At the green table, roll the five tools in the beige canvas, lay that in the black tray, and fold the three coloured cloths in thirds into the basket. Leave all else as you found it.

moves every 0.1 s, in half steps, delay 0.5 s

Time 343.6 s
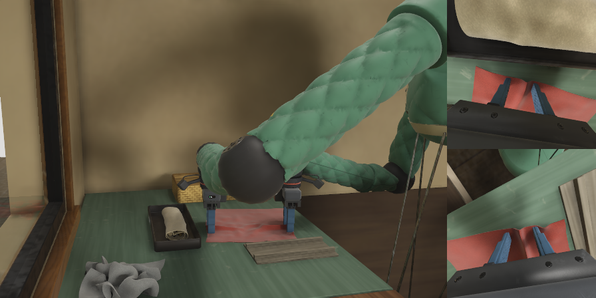C510 R551617554500600500504500400046e655592617 L492617549500600500489500599044e517541428

hold
L504504500500500500500
L502504500500500500497
R502504500 L502506500
hold
R502506500
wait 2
L504504500500500500503
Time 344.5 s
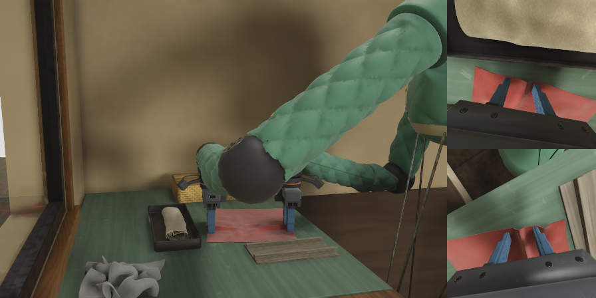C510 R551617554500600500504500400046e655592617 L492617549500600500489500599044e517541428

hold
L504506500
hold
hold
hold
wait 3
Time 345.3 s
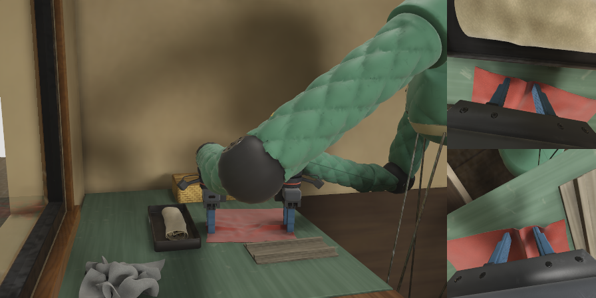C510 R551617554500600500504500400046e655592617 L492617549500600500489500599046e517541428

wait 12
R502506500500500500496 L502506500500500500496
hold
R502506500500500500496 L504506500500500500496
R502506502500502500496 L504506500500500500496
L504504500500500500496
R504506502500500500497
L502506502
hold
R504506500500500500496 L504506500500500500496
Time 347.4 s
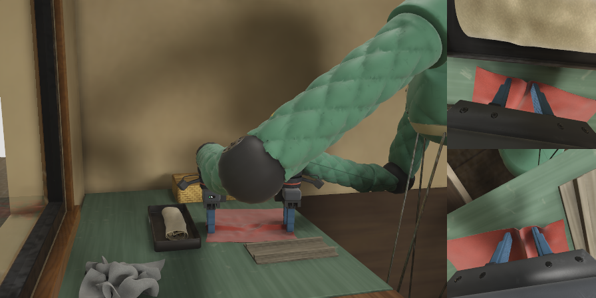C510 R551617554501600500504500400039e655592617 L492617549500600500489500599039e517541428

hold
R502506500500500500497 L504504500500500500496
hold
L504506500
hold
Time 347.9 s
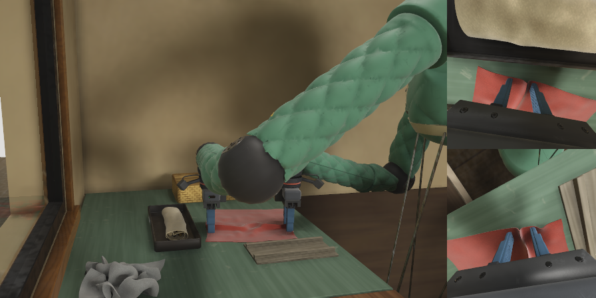C510 R551617554500600500504500400032e655592617 L492617549500600500489500599034e517541428

R504506502500500500496 L504506500500500500496
hold
R502506502500500500496 L502506500500500500496
hold
L502506500500500500497
hold
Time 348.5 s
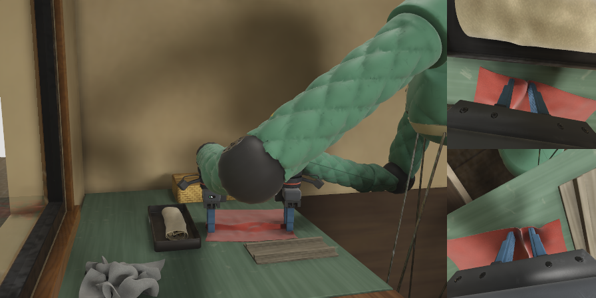C510 R551617554500600500504500400026e655592617 L492617549500600500489500599026e517541428

R504506500500500500496 L504506500500500500496
hold
R504506500500500500496 L504506500500500500497
hold
R502506502500500500497
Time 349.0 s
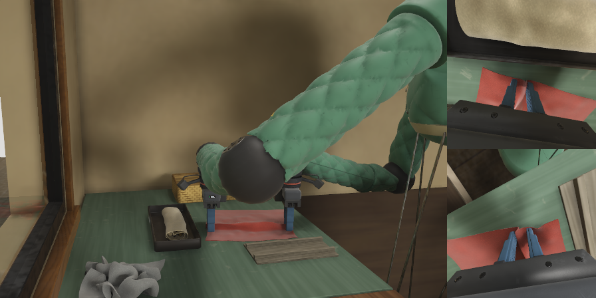C510 R551617554500600500504500400022e655592617 L492617549500600500489500599020e517541428

hold
R504506502500500500496 L502504500500500498496
L502506502
L502506500500500500497
L504506500
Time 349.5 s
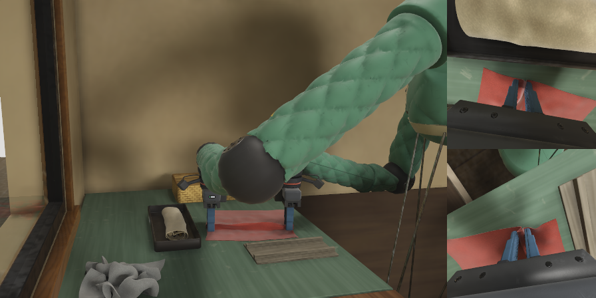C510 R551617554500600500504500400013e656592617 L492617549500600500489500599014e517541428

R502506502500500500497 L504506500500500500497
hold
L504506498498500500497
hold
hold
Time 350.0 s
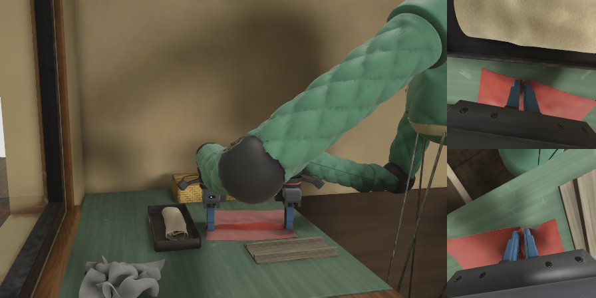C510 R551617554500600500504500400012e656592617 L492617550500600500489500599009e517541428

hold
hold
L502506500500500500505
hold
hold
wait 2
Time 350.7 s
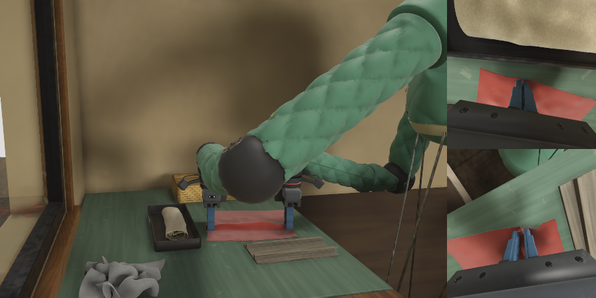C510 R551617554500600500504500400011e656592617 L492617550500600500489500599002e517541428

R502498502500500502500 L502498498
R502490502 L502488498
R502480502500500504497 L502478500
R502472502498500506500 L504470502500502500500
R504470504498498506500 L504468502
R502470504498498506500 L504468504
R498466508500498506500 L500466506
R497462512500498508500 L498464508500498500500
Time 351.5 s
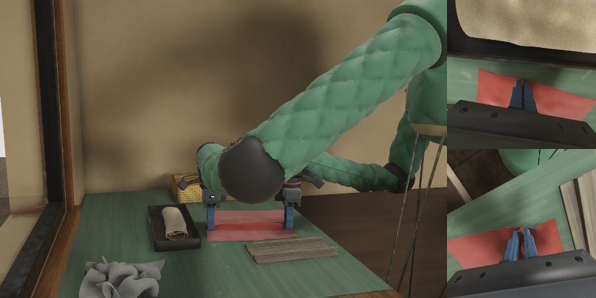C510 R550616554499600500504500400011e656592618 L492616549500600500489500599002e517541427

R495458518500496508500 L496458510500496500500
R495456524498494510500 L497454516502496500500
R491450528498494510500 L495448520502496500500
R491450532500494510500 L493450522502496500500
R490450535503494512500 L491450522502496500500
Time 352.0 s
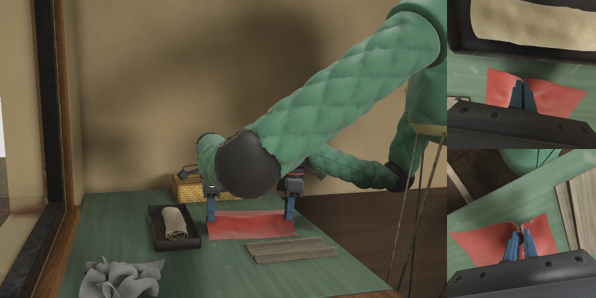C510 R550608556494600499506499400011e656591620 L492608550500600500490500599002e515538427

R490450537501494512500 L491448524502494502500
R490450535500494510500 L491450526502494502500
R490450537502494510500 L493450526502496500500
R491456532502494510500 L493454524502498500500
R491456532500496510500 L491454524502496502500
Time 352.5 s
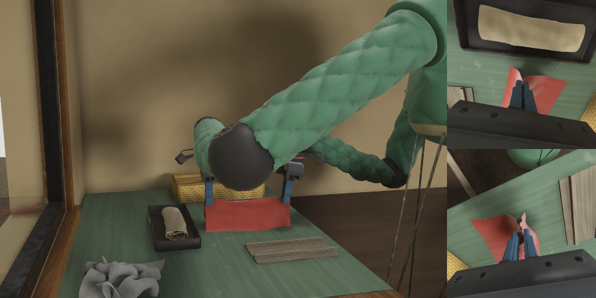C510 R548596562485599498511500401011e654588628 L490596555500600502486498599002e512535430

R490454535500496510500 L491454526504496502500
R490456535502496510500 L491456526504496500500
R490458535502496510500 L491456528
R490458537502496508500 L491456530502496500500
R488460539502496508500 L491458530504496502500
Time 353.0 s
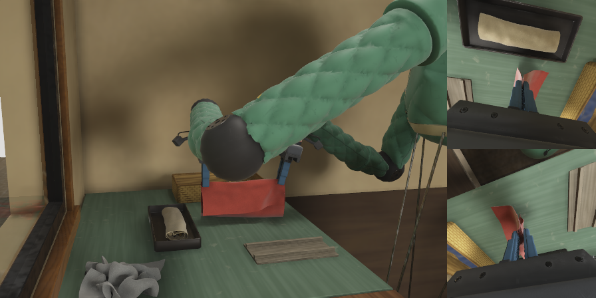C510 R544584571476597498516502401011e653584635 L487584561499600503483497598002e509532435

R488458539502498510500 L489458531504496502500
R488458539502498510500 L489458533504498502500
R490460539504498508500 L489460533504498502500
R488460541504498508500 L489458533504496502500
R488462537502498508500 L489462531
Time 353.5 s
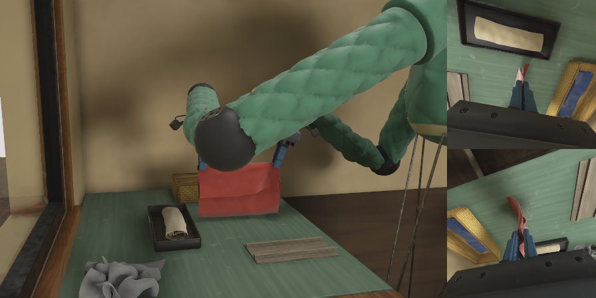C510 R541573580468595499520505402011e651579643 L484573568499600506479494598002e506529442

R493476524 L495474520502498500500
hold
R502496498 L502496500
hold
hold
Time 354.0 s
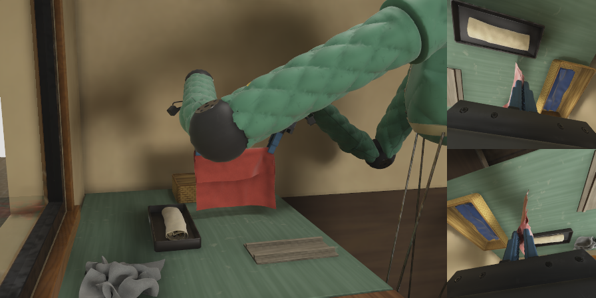C510 R537563591461592501521509403010e650575650 L481563577498600509477490597002e503526449

hold
hold
R502498498 L502498498
hold
R502498498
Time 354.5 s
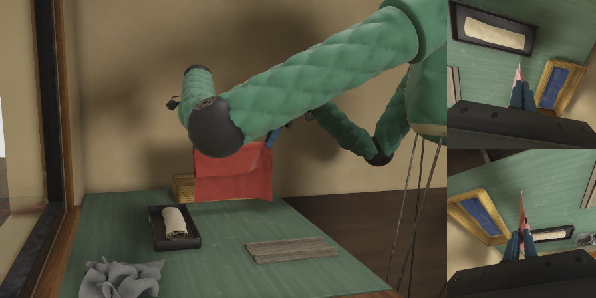C510 R536561593460592500521510403010e650574651 L480561578498599510476490597002e502526450

hold
hold
hold
hold
hold
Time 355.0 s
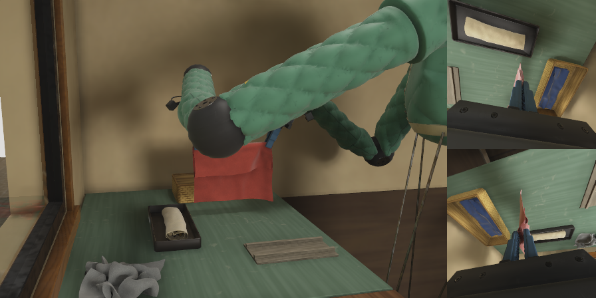C510 R536561593460592500521510403010e650574651 L480561578498599510476490597002e502526450

hold
hold
hold
hold
hold
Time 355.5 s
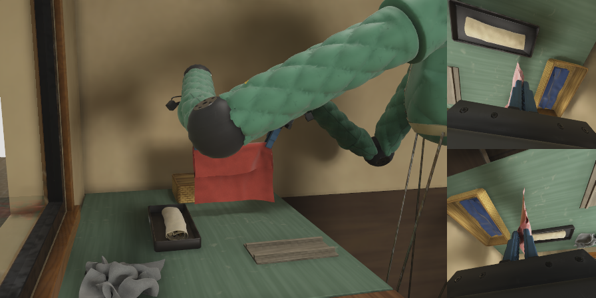C510 R536561593460592500521510403010e650574651 L480561578498599510476490597002e502526450

hold
hold
hold
hold
hold
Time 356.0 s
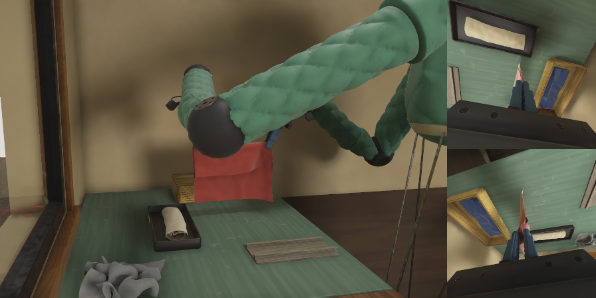C510 R536561593460592500521510403010e650574651 L480561578498599510476490597002e502526450

hold
hold
hold
hold
hold
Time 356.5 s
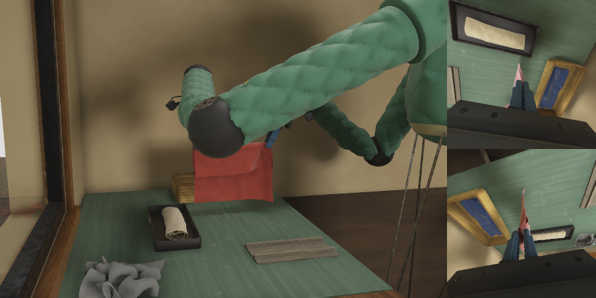C510 R536561593460592500521510403010e650574651 L480561578498599510476490597002e502526450

hold
hold
hold
hold
hold
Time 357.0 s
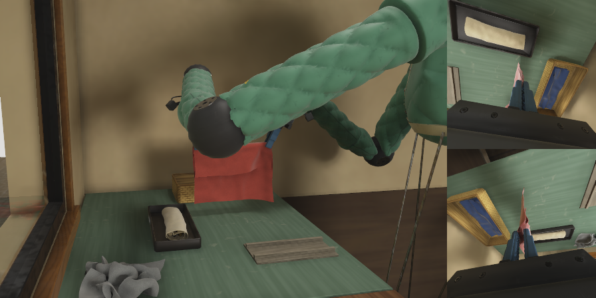C510 R536561593460592500521510403010e650574651 L480561578498599510476490597002e502526450

hold
R495482520502498504500 L495484522502500502500
R490468542502498508500 L490470544504500502500
R489460557502500508500 L489464559504500502500
R491466556502500508500 L488470555504498502500
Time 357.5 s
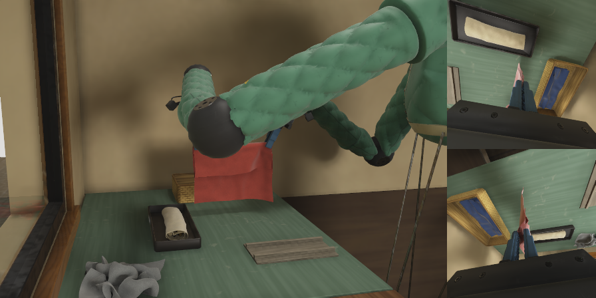C510 R536561593460592500521510403010e650574651 L480561578498599510476490597002e502526450

R488468551504500508500 L488472553504500502500
R488472549504500506500 L488474549504500502500
R488478549 L488480547504500502500
R488486549502500502500 L490488546504500502500
R488492549 L488492549
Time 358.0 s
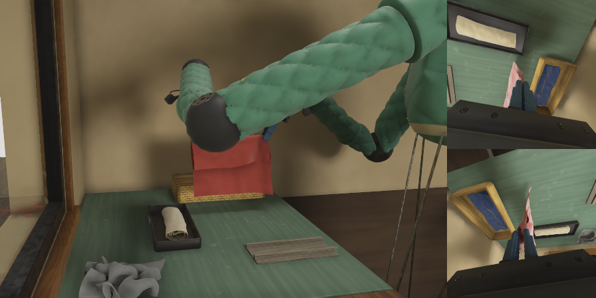C510 R534555603455589502521512403010e651570657 L477556589497599512476487596002e500524460

R488494551502502502500 L488494551502500502500
R486496553 L486496553
R486498553502500500500 L486498553504500500500
R486496551502500500500 L486496551
R488498545 L488496545
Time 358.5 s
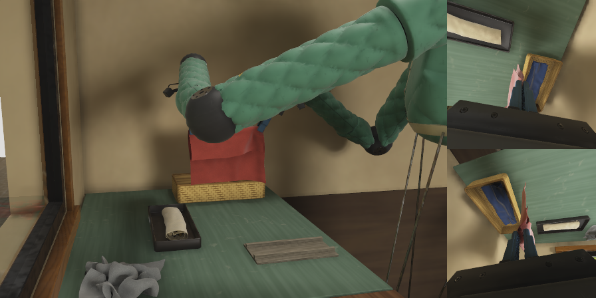C510 R530551616453588504521515403010e653565664 L474552602496599515476485596002e499521472

R492496536502502498500 L492496534502500502500
R495496526 L493498524
R497498514502500498500 L497500516
R498504510502500498500 L499504512
R498510508502500496500 L498510508
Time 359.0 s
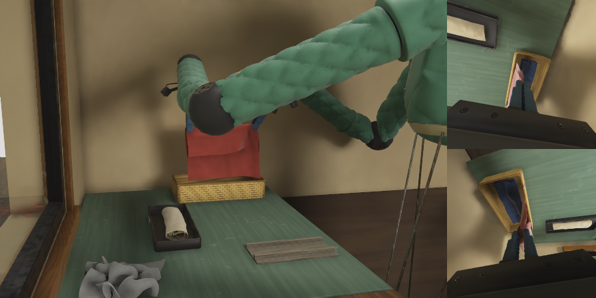C510 R526551630453588505521516404010e656561669 L470552616496599517476483596002e500519485

R498518506502500494500 L498516506
R498524506502500494500 L498524504498500500500
R500528504500500494500 L500528504
R500530502500502492500 L502530502
R502530500500502492500 L502530500
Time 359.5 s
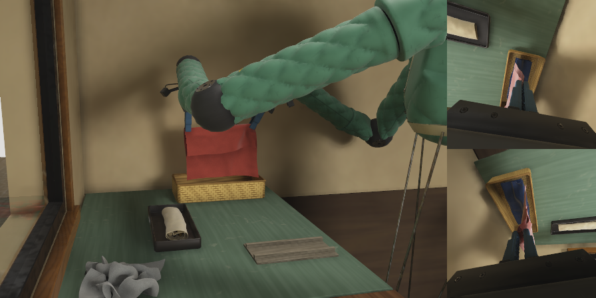C510 R525552635455589506521517404010e656559671 L469554621496598517476482596002e501519490

R502518496 L500518496500498500500
R502504496
L502496498500500500500
L502496498
hold
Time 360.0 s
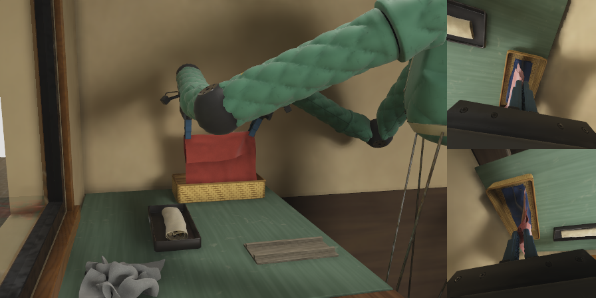C510 R525560637461592506521516404010e656560670 L468562623496599516477484596002e502522492

hold
R500496496 L500496496
hold
L500494496
hold
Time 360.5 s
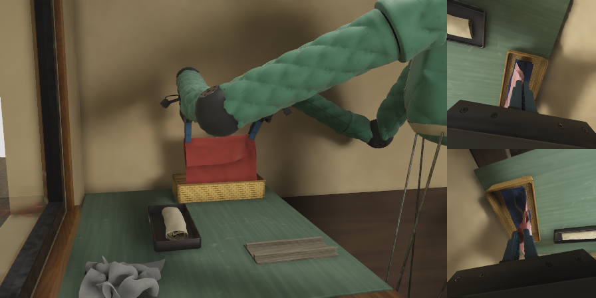C510 R525561637461592506521515404010e656560670 L468563623496599515476484596002e502522492

hold
hold
hold
hold
R498504502500500498500 L502508498
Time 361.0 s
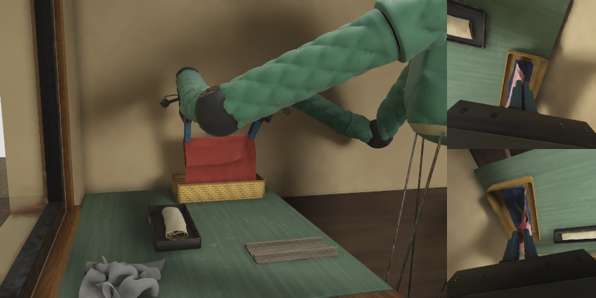C510 R524561637461592506521515404010e656560670 L468562623496599515476484596002e502522492

R496512508 L502520498500500500500
R496516510502500498500 L502524498
R499514512502500498500 L500518500
R499510512 L500512502
R499506512500500498500 L500506504
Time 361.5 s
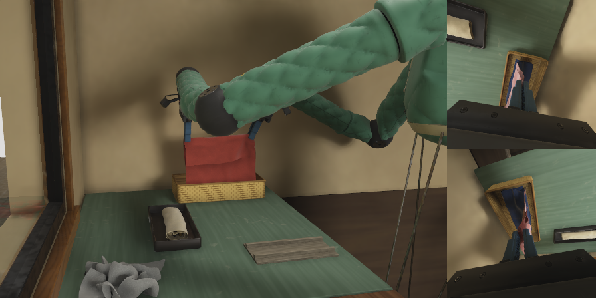C510 R524562637462592506521515404010e656560670 L468563623496599515476484596002e503522492

R497504512 L498504508
R497502514502500500500 L499502514
R497502514 L497500518
R499502514502502500500 L497500520502500500500
R497502516502502498500 L497502520
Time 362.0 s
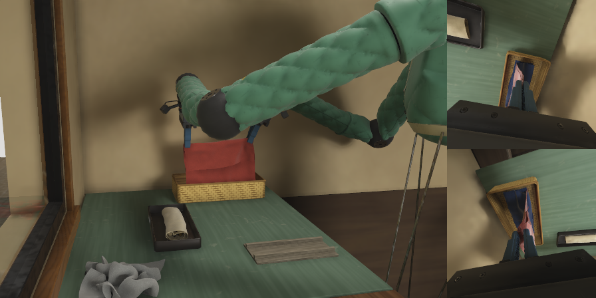C510 R523566641464593506522515404010e656559670 L468568624496599515476484596002e504524493

R497506516504500498500 L497504520502500502500
R495512520504500498500 L495510522504500502500
R495520522504500498500 L493516524506500502500
R495528526506502498500 L493526528506500502500
R493534528508502498500 L493530530506500502500
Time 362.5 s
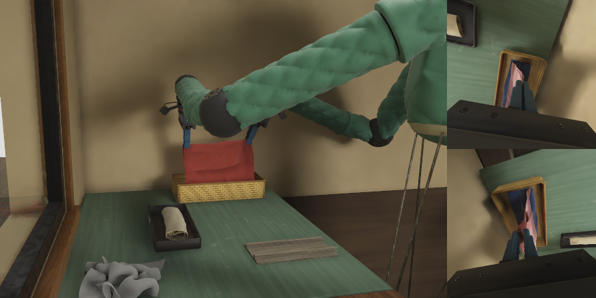C510 R522567645464593508521516404010e657558671 L467569629496599516476484596002e505523498

R495534526506502496500 L495532530506500502500
R495530524506502496500 L493528526
R495526520506500498500 L495524522504500502500
R495522518506500498500 L497520520504500502500
R497520516 L497518516504500502500
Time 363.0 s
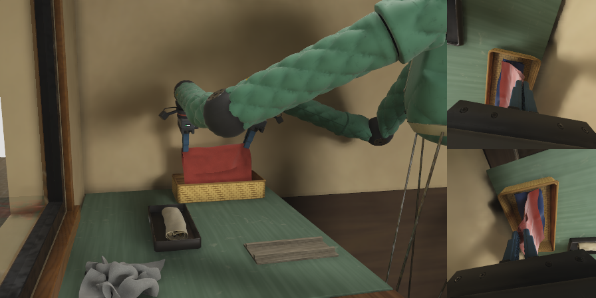C510 R520574652467593512521520404010e657558672 L465576636496598520477480595002e507525505

R499518514504502498500 L497516516504500502500
R499518512 L497514514
R496514510 L497514512504500502500
R498512510502500500500 L499510512
R498510508504500500500 L498510508
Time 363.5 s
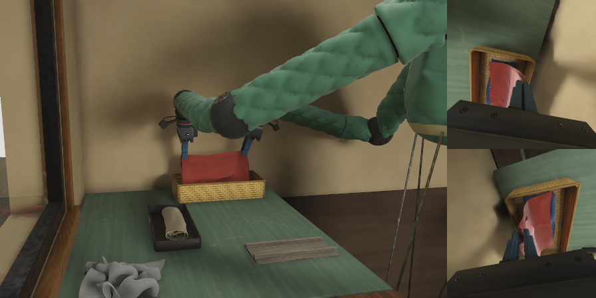C510 R519582658469594516521523405010e657557673 L463583643495597523477477594002e511526511

L500502504
hold
R502496498 L502496498
hold
hold
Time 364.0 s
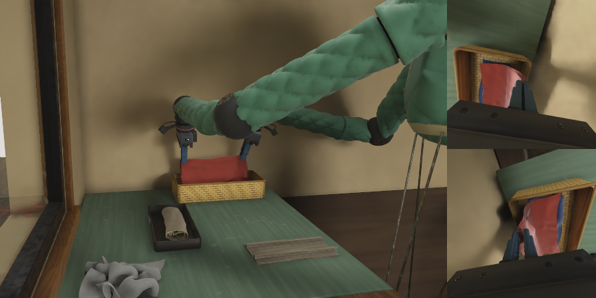C510 R518586661470594518521525405010e657557672 L462587647494597525477475594002e512527514

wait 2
R500494502 L500490502502500500500
R500490504502502500500 L498486508504498500500
R500490504 L498486508
R500492502
R500496498
R502500494 L502498494
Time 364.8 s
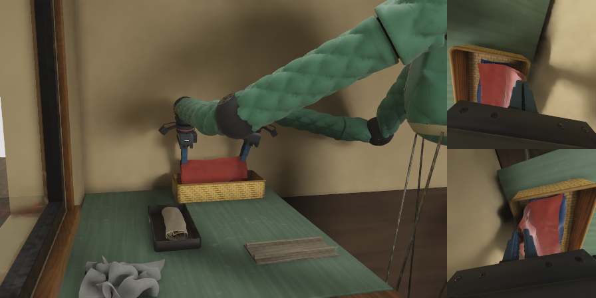C510 R518587662470594519521526406010e657557673 L462587648494597525477474594002e513527516

R503502488500500498500 L503500488
R505502486 L505502484
R505504484500500498500 L505504480
R505506482498500498500 L505504480498500500500
R505504480498500498500 L507504480
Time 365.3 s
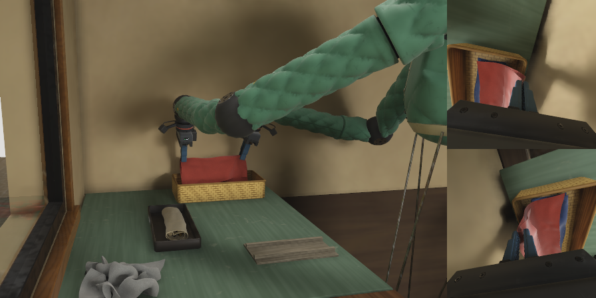C510 R518586663471593520520527406010e657557673 L462586649494596526476473593002e513526516

R505502480498500498500 L507502480498500498500
R507502478498500498500 L507504476
R507502474498500496500 L507502474e496500494
R507504474498500496500 L507504472498500500500e496500494
R505504474498500498500 L507502474
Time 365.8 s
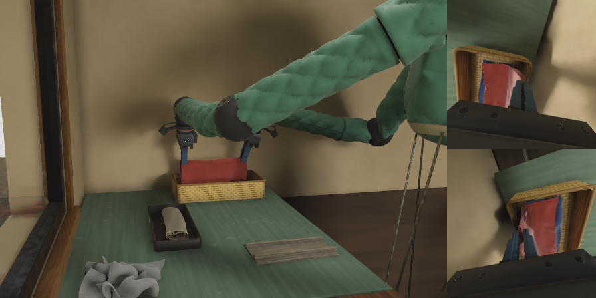C510 R519588659473594519521525405010e656558671 L462588645493597525476474594002e512528512

R507508474498500498500 L507506472
R509508472498500496500 L507506474498502500500
R509512472498500496500 L507510472496502498500
R507512472498500496500 L509512472496500498500
R507514474498500496500 L507514472
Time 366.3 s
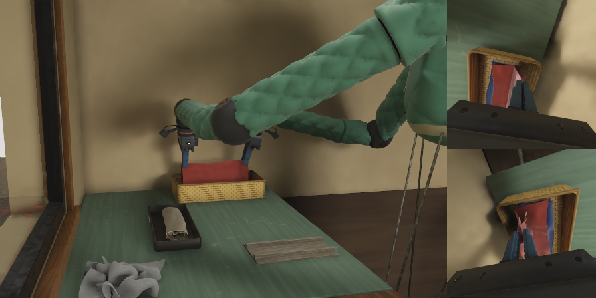C510 R520590653475595517521522405010e656560670 L464590639494597524476476594002e511530506

R507514476496500496500 L507516476498500500500
R507518478496500496500 L507518476496500498500
R505518478496500494500 L507516478494500498500
R505520480496500494500 L505518480494500498500
R505520482496500494500 L505520482494500498500
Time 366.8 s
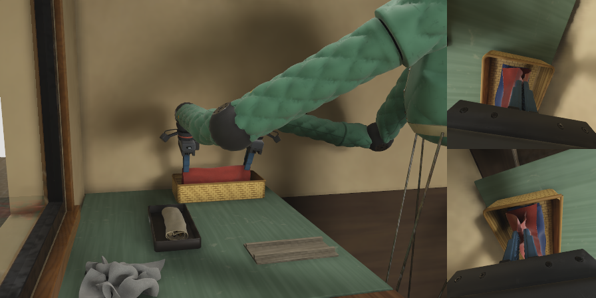C510 R522593646478596515522520405010e655563667 L466593632495598521476478595002e510533500

R505520484496500492500 L505520484494500498500
R503518486496500494500 L503518486494500498500
R502518490496500494500 L503518488494500498500
R504518490496500494500 L503516488494500500500
R502514492496500496500 L504516490494500500500
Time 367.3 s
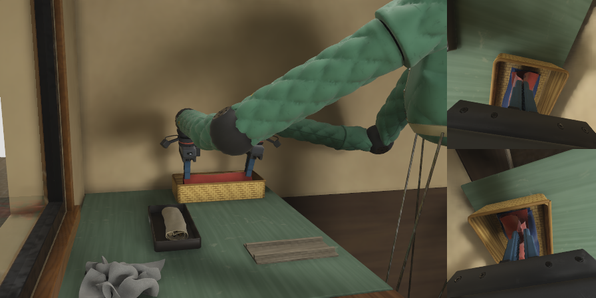C510 R523599642483598511523515404010e654565664 L467599627496599517476483596002e511535498

R504514492496500496500 L504516492
R502514494496500496500 L504516494496500498500
R502514494 L502516494496500498500
R502508496498500498500
hold
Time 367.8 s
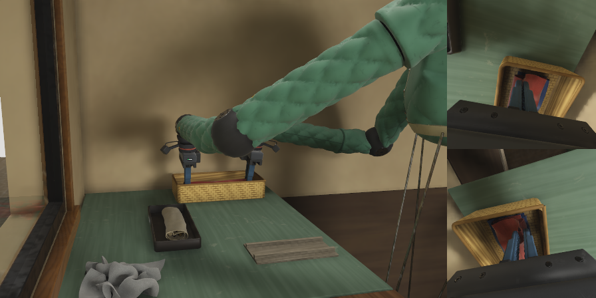C510 R524604639488599507524510403010e653566662 L468604625497599512476488596002e512535499

R500496498
hold
L502498498498500500500
R500504498498502494500 L502506498492500498500
R500510498493502488500 L502512498486500499500
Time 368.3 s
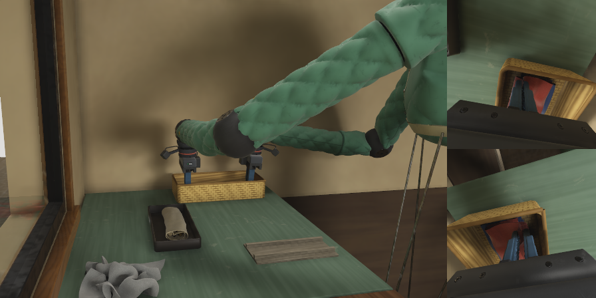C510 R524608638490599504524506403010e653568661 L468608624498600509476491597002e513536500

R500510498496500490500 L500508498490500498500
R500504498498500494500 L500502498
R502500496 L502498496498500500500
R502498496500500498500 L502498496
hold
L500500498
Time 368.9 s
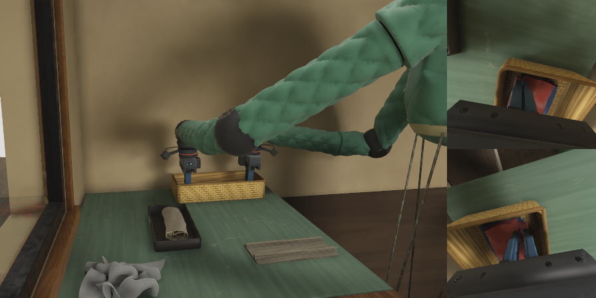C510 R524610638495600501523502403010e650568660 L468610624499600502476498597002e514535505

R500500498500500498500
R500500498 L502500498
R502500498500500498500 L502498496498500500500
L502500496
R502500498500500498500
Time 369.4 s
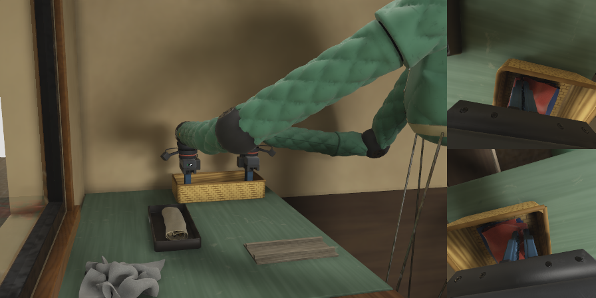C510 R524610638498600501524501403010e649568660 L468611624499600501476499597002e514535506

hold
R500498498
hold
hold
R500496498500500500510 L500498500500500500514
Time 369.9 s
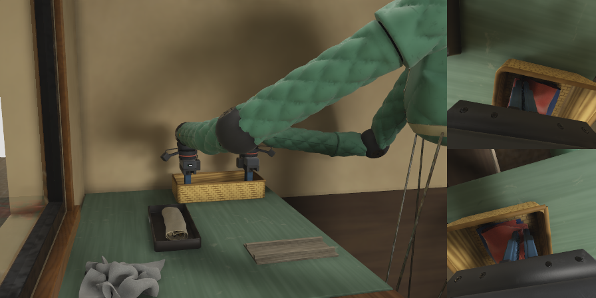C510 R524611638499600501524501403010e648568660 L468611624500600500476500597002e514535507

R500496502 L500498504500500500511
R500498506500500500508 L500496508500500500518
R500498506 L498496508
R498496504500500500506 L498496506500500500514
R498496504 L500496504
R498498504500500500507 L500496504500500500506
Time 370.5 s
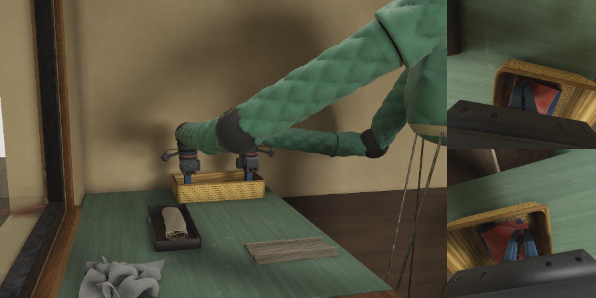C510 R524611638500600500524500403020e648568660 L468612624500600500476500597002e514535508

R500500504 L500498504
R500500504 L500498504
L500500500
R500498500
hold
